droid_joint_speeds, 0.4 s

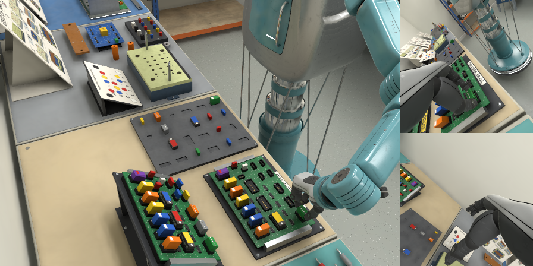R joints 123 2 -87 89 -101 92 -94, 467 69 393, 0 0 -100, 100 0 0, 96, tips 15 -12 123, 21 106 124, 4 106 125. L joints 25 68 -23 57 108 -93 -116, 348 538 45, 0 -2 -100, -1 100 -2, 11, tips 15 -28 124, 15 -63 125, 7 -45 62. Torso joints 330. Base. Camera 806 944 780, -32 -67 -67, -91 42 1

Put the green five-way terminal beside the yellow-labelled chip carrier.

[0.00, 0.00, 0.00, 0.00, 0.00, 0.00, 0.00, 0.00, 0.000, 0.000, 0.000, 0.000, 0.000, 0.000, 0.000, 0.000, 0.000, -0.08, 0.02, 0.01, 0.10, -0.01, 0.10, 0.03, 1.00, 0.000, 0.000, 0.000, 0.000, 0.000, 0.000, 0.000, 0.000, 0.000, 0.000, 0.000, 0.000, 0.000]
